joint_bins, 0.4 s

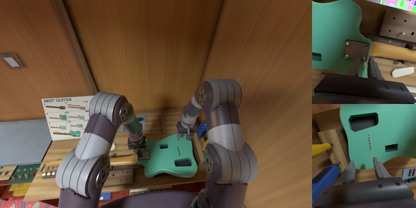R joints 4 30 16 107 0 26 -4, 436 -217 161, 1 0 -100, 0 100 0, 54. L joints -21 43 11 109 0 17 21, 406 53 96, 0 0 -100, 0 100 0, 26. Torso joints 765. Base. Camera 25 -9 845, 71 -7 -70, -10 -99 0

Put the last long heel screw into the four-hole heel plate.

128 128 128 128 128 128 128 146 131 119 130 138 128 126 125 70 128 128 128 128
